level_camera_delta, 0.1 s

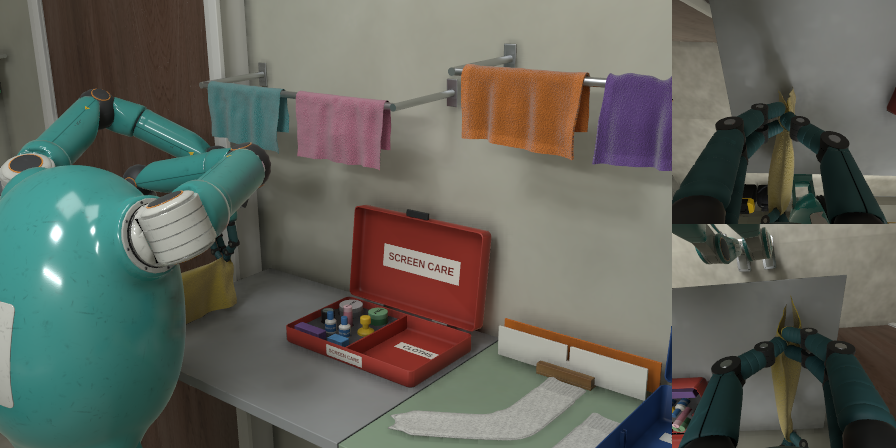R -444 702 1808, 0 100 0, -73 0 68, 0, tips 0 -6 142, 12 6 144, -12 7 145. L -295 701 1969, 0 100 1, 73 0 -69, 0, tips 0 4 146, 12 -7 147, -12 -7 147. Base. Camera 846, -1 31 95, 100 4 0

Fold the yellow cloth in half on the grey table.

R506506495t500514493i500490496m500487494 L507506494t500477486i500518491m500519491
